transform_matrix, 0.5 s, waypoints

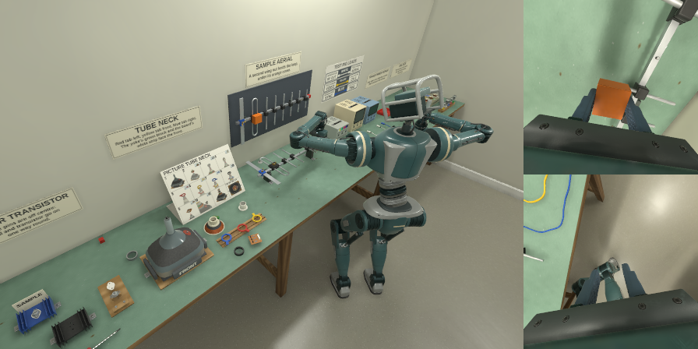R 341 -323 185, 0 0 -100, -37 -93 0, 40. L 472 273 139, 1 -1 -100, 75 66 0, 49. Base. Camera -1095 842 1113, 79 -10 -60, -12 -99 1
right matrix: 0.928 -0.373 -0.001 0.341 -0.373 -0.928 0.004 -0.323 -0.002 -0.003 -1.000 0.185; gripper: 0.040
left matrix: -0.657 0.754 0.010 0.472 0.754 0.657 -0.009 0.273 -0.014 0.002 -1.000 0.139; gripper: 0.049
base: 0.000 0.000 0.000

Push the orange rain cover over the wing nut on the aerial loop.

left matrix: -0.608 0.794 0.011 0.390 0.794 0.608 -0.008 0.456 -0.013 0.003 -1.000 0.145; gripper: 0.040
